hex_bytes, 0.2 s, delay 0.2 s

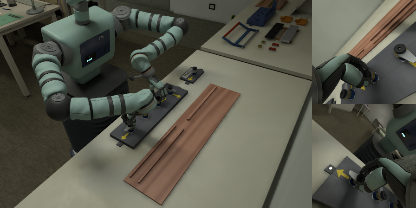R -145 742 748, 0 100 1, -70 -1 71, 23, tips 13 22 104, 20 57 105, 6 57 105. L -24 742 921, -1 100 -1, -87 0 49, 22, tips 13 -22 105, 20 -57 105, 5 -56 105. Base. Camera 795, -3 65 76, 100 5 0

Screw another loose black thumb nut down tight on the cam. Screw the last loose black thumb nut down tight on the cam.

80380A7F77F7811C53F0480C8537E77F37E17F38007E37F47EC80F8067F47F3C3BF848017D47FE7FE81F80080081B7FE800800800
